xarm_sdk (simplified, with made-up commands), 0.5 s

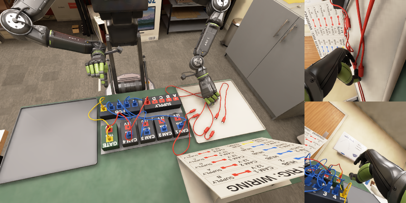R 497 -118 174, 87 6 -49, 50 -4 87, 19, tips 15 23 124, 15 70 125, 6 44 75, -10 40 66, -22 39 59. L 560 422 7, 31 70 -64, -92 40 0, 13, tips 18 -27 106, 17 -67 108, 6 -43 74, -10 -40 66, -21 -39 60. Base. Camera 918 -28 625, -54 16 -82, 21 98 5
right.set_servo_cartesian([497.2, -117.6, 174.0, 119.6, -3.6, 91.7])
right.set_gripper_position(170)
right.move_thumb(15.1, 22.7, 124.4)
right.move_index(15.4, 69.8, 125.1)
right.move_middle(6.0, 43.8, 74.5)
right.move_ring(-9.5, 40.3, 65.6)
right.move_little(-21.7, 39.4, 59.5)
left.set_servo_cartesian([559.6, 422.2, 7.5, -179.8, 50.3, -113.6])
left.set_gripper_position(119)
left.move_thumb(17.6, -26.8, 106.0)
left.move_index(17.4, -67.3, 107.7)
left.move_middle(5.8, -43.2, 74.0)
left.move_ring(-9.8, -40.2, 66.1)
left.move_little(-21.4, -39.1, 60.0)
base.move(0.0, 0.0, 0.0)

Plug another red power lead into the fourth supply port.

right.set_servo_cartesian([497.1, -117.7, 173.9, 119.7, -3.6, 91.7])
right.set_gripper_position(167)
right.move_thumb(15.2, 22.6, 124.0)
right.move_index(14.9, 70.0, 125.0)
right.move_middle(5.9, 43.0, 74.6)
right.move_ring(-9.5, 39.9, 65.5)
right.move_little(-21.5, 39.3, 59.5)
left.set_servo_cartesian([559.8, 422.0, 5.3, -179.8, 50.3, -113.6])
left.move_thumb(17.7, -26.7, 106.0)
left.move_index(17.3, -67.4, 107.4)
left.move_middle(5.7, -43.3, 74.2)
left.move_little(-21.1, -39.3, 59.3)
base.move(0.1, 0.1, 0.0)
